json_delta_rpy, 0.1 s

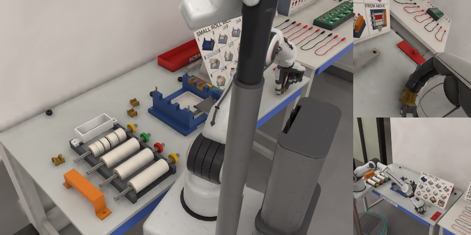R 65 -796 822, 0 -4 -100, -10 -99 4, 40, tips 21 36 177, 33 97 178, 9 97 178, -14 57 94, -30 55 85. Base. Camera -212 651 1762, 39 -67 -63, -86 -50 0

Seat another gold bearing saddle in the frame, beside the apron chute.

{}
